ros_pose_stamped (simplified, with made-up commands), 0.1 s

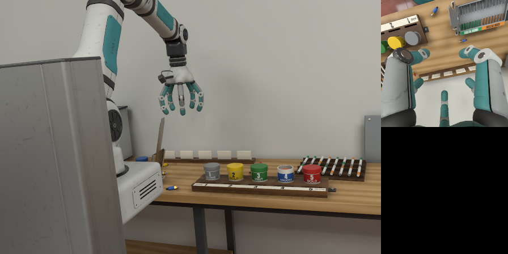R 630 32 249, 5 2 -100, 91 41 5, 102, tips 0 -59 147, 56 -18 146, 35 47 147, -35 48 147, -57 -18 147. Base. Camera -591 -510 427, 91 38 -18, 37 -92 -9
pose: {position: {x: 0.6305, y: 0.0322, z: 0.2485}, orientation: {x: 0.545, y: 0.838, z: 0.019, w: 0.014}}
gripper: {position: 0.1021}
thumb: {thumb_x: 0.0000, thumb_y: -0.0592, thumb_z: 0.1467}
index: {index_x: 0.0561, index_y: -0.0184, index_z: 0.1465}
middle: {middle_x: 0.0347, middle_y: 0.0475, middle_z: 0.1467}
ring: {ring_x: -0.0348, ring_y: 0.0479, ring_z: 0.1465}
little: {little_x: -0.0566, little_y: -0.0182, little_z: 0.1467}
base: {forward: 0.0000, left: 0.0000, turn_left: 0.000}

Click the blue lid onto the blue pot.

pose: {position: {x: 0.6462, y: 0.0578, z: 0.2379}, orientation: {x: 0.560, y: 0.828, z: 0.024, w: 0.017}}
gripper: {position: 0.1027}
thumb: {thumb_x: 0.0000, thumb_y: -0.0593, thumb_z: 0.1467}
index: {index_x: 0.0561, index_y: -0.0186, index_z: 0.1464}
middle: {middle_x: 0.0349, middle_y: 0.0476, middle_z: 0.1467}
ring: {ring_x: -0.0351, ring_y: 0.0482, ring_z: 0.1465}
little: {little_x: -0.0565, little_y: -0.0184, little_z: 0.1467}
base: {forward: -0.0002, left: -0.0001, turn_left: 0.000}
